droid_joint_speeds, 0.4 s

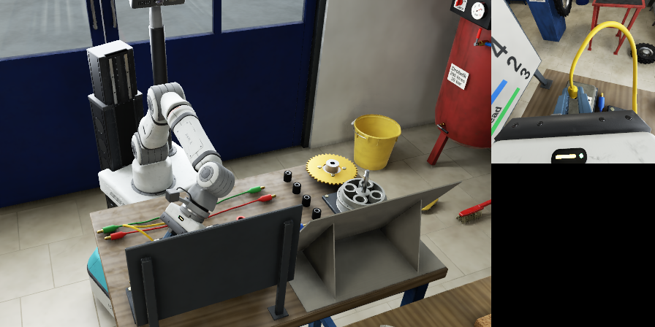R joints 18 34 64 -48 72 84, 656 -354 141, 0 -74 -67, -100 0 0, 15. Torso joints 301. Base. Camera 1393 -790 1030, -59 55 -59, 67 74 3

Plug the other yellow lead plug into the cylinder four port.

[0.01, -0.02, 0.12, -0.04, -0.09, 0.10, 1.00, 0.000, 0.000, 0.000, 0.000]
